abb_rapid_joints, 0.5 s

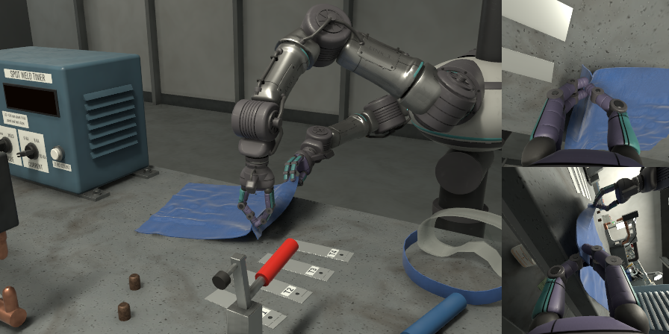R joints 61 -7 94 66 -43 -24 -61, 290 239 890, -12 98 -18, 29 21 93, 0, tips 0 -2 97, 8 1 97, -8 2 98. L joints 123 14 -62 97 56 -56 107, 236 455 898, 1 0 -100, 95 32 1, 0, tips 0 5 96, 8 -2 97, -8 -1 97. Torso joints 288. Camera -191 1132 1272, 51 -79 -33, -84 -54 -2
T_ROB_R: MoveAbsJ [60.6,-6.6,93.6,66.2,-43.4,-24.1,-61.3], vmax, fine, tool0;
T_ROB_R: g_MoveTo 0.0;
T_ROB_R: Set_thumb [0.0,-2.0,96.6];
T_ROB_R: Set_index [7.6,1.3,97.4];
T_ROB_R: Set_middle [-7.6,2.0,97.7];
T_ROB_L: MoveAbsJ [122.7,13.7,-62.1,96.6,56.3,-55.5,107.0], vmax, fine, tool0;
T_ROB_L: g_MoveTo 0.0;
T_ROB_L: Set_thumb [0.0,4.6,96.1];
T_ROB_L: Set_index [7.6,-2.0,96.6];
T_ROB_L: Set_middle [-7.6,-1.1,96.7];
Set_torso [288.2];

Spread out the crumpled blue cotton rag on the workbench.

T_ROB_R: MoveAbsJ [76.2,-6.1,81.8,79.1,-33.9,-8.7,-32.5], vmax, fine, tool0;
T_ROB_R: Set_thumb [0.0,13.2,87.4];
T_ROB_R: Set_index [7.6,-11.3,90.6];
T_ROB_R: Set_middle [-7.6,-11.5,90.7];
T_ROB_L: MoveAbsJ [127.1,13.3,-67.0,93.7,50.5,-61.5,105.4], vmax, fine, tool0;
T_ROB_L: Set_thumb [0.0,-10.1,87.8];
T_ROB_L: Set_index [7.6,9.2,90.9];
T_ROB_L: Set_middle [-7.6,9.3,91.1];
